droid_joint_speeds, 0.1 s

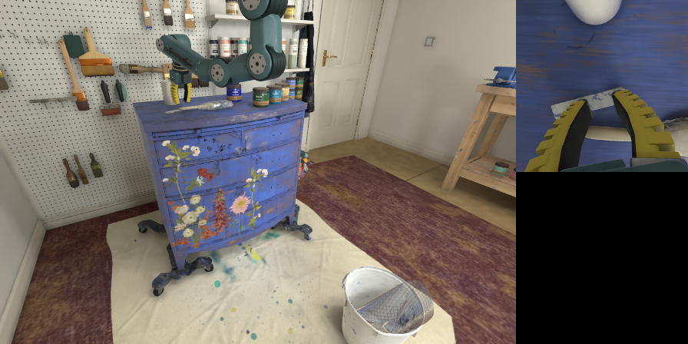R joints 63 -5 70 47 -2 -101 9, 152 -450 891, 6 -19 -98, -96 -30 0, 31. Torso joints 351. Base. Camera 401 667 1119, -44 -76 -47, -87 50 1

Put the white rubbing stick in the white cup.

[-0.02, 0.01, -0.12, -0.06, 0.00, 0.16, 0.02, 0.67, 0.000, 0.000, 0.000, 0.00]
